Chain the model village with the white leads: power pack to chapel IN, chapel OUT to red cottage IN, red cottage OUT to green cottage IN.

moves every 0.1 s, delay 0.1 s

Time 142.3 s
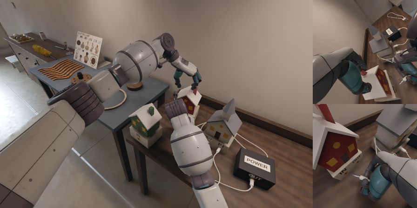C539 R532659397469583546592538495000t526542634i527568636m509556578e555650274 L539606422511598519404506526052t521478653i530405655m506406654e442568335

R486499501503517508500e478499500 L507503498500510503500
R487500500502515508500e490498503 L506504498500509503500e516487503
R492501500501510505500e499499504 L505503498501506502500e509489502
hold
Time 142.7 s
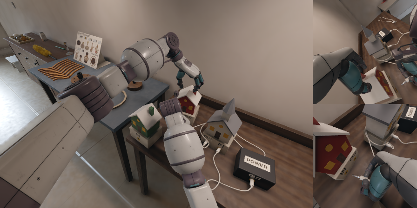C539 R526658398471578555584549476000t524542633i527568636m509556578e546650275 L542607421510598518408502539052t521478653i530405655m506406654e450564336

R500500500500500501500
hold
hold
hold
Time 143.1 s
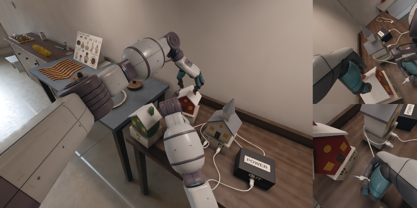C539 R526658398471578556583550475000t524542633i527568636m509556578e546650275 L542607421510598519408502540052t521478653i530405655m506406654e451562336

hold
hold
R501499500 L500499500
hold
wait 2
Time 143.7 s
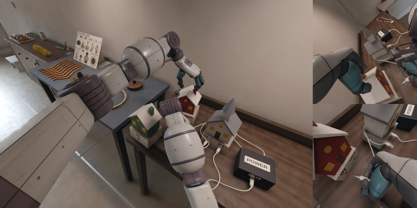C539 R526658398471578556583550475000t524542633i527568636m509556578e546650275 L542607422510598519408502540052t521478653i530405655m506406654e451562336

hold
R494500501501507503500e502499503 L503506499500503501500e507496501
R489501501502514507500e497498504 L504513499500506501500e512493501
R489507503502515508500e496498503 L504517499500505501500e511493501
R493512506502512507500e500498503 L502517500500503501500e506496500
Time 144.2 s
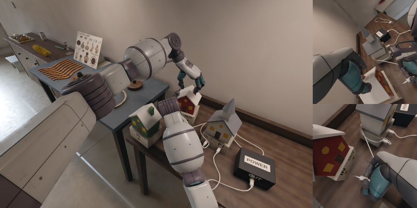C539 R524658399473575560578554467000t524542633i527568636m509556578e546649276 L543610421510598518410501544052t521478653i530405655m506406654e453561336

R498516509501507504500e503499503 L501515499e504498500
R502517509500503502500e502500501 L500514500e501501500
R503511505 L500508500e500501500
R501504501t502512495i503487493
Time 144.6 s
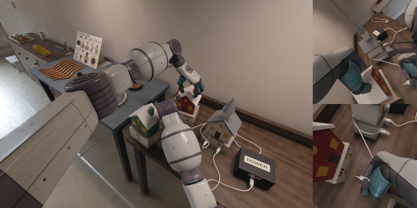C539 R523665402475572564569560460000t524542633i527568636m509556578e546649277 L544616421510598518411500546052t521478653i530405655m506406654e455560336

Rt501512495i502488493
Rt501510496i502489494
hold
Rt501511496
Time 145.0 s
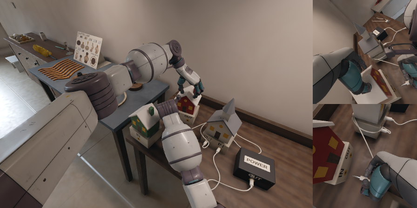C539 R523666402475572564569560459000t524542634i527568637m509556578e546649277 L544617421510598518411500546052t521478653i530405655m506406654e455560336

hold
R501500502499500500500 L499500500
R503500504497500501500 L498502500
R505500506495499503500 L498503501500501499500e498497501
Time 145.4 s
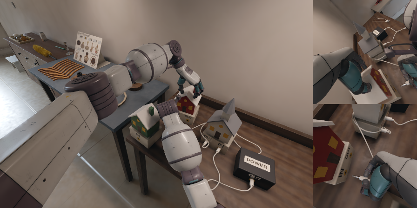C539 R523666402475573564569560459000t524542634i528568637m509556578e546648278 L544617421510598518411500546052t521478653i530405655m506406654e455560336

R506500507494499503500 L499504501e499495501
R506500507495499503500 L500503501e499496501
R505499506495499503500 L500502500e500499500
R503501503 L500502499
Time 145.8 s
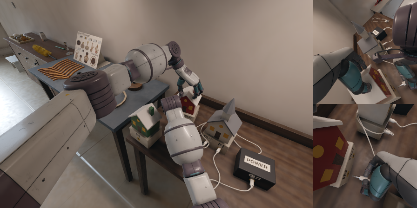C539 R525665405471576558567559456000t524542634i528568637m509556578e546646282 L543618421511598518412501547052t521478653i530405655m506406654e455559336

hold
L500501500
hold
hold
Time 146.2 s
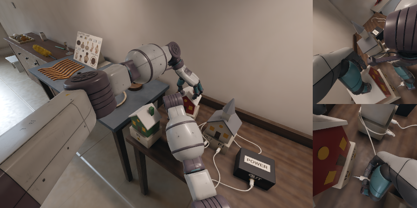C539 R526666406470577556567559454000t524542634i528568637m509556578e546645284 L543619421511598518412501547052t521478653i530405655m506406654e455559336

R501499500500501500500
R501499500501503500500 Lt501500500
R502500501501503499500
R502501503
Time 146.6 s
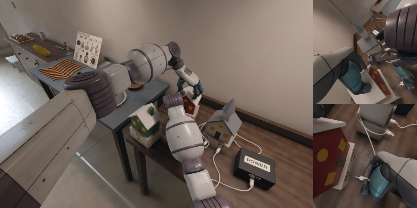C539 R526666406471577557565559453000t524542634i528568637m509556578e545645284 L543619421511598518412501547052t521478653i530405655m506406654e455559336

R503500505
R503500506 Lt502499500
R503500505
R502500505
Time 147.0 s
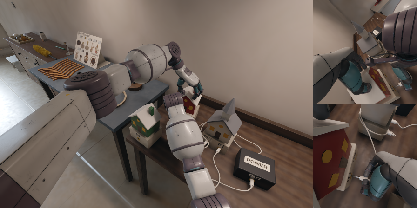C539 R528666408472577557566559453000t524542634i528568637m509556578e546644285 L543619421511598518412501547052t521479653i530405655m506406654e455559336

R502499505
R503499505
R503500504
hold
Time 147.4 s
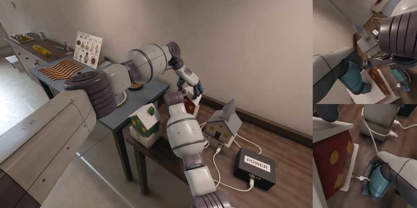C539 R529666410472577557566559453000t523542634i528568637m509556578e546643287 L543619421511598518412501547052t522478653i530405655m506406654e455559336

R500500501
hold
Lt500499500
hold
R501500501 L500505500500499500500t499500500i500504500m500503500
R502500502 L501513500501498501500t500495500i500503500m500501500
